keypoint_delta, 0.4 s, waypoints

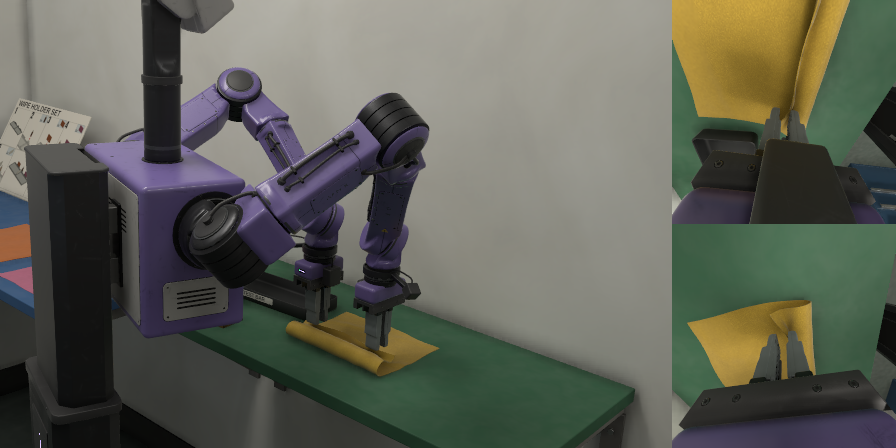R 112 676 1494, 0 100 0, -69 0 -73, 14. L -5 677 1602, 0 100 0, -69 0 -73, 14. Base. Camera 724, 1 29 96, 100 -5 0

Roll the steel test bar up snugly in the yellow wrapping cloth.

R514493514 L514492515500500499500500499 B500500500
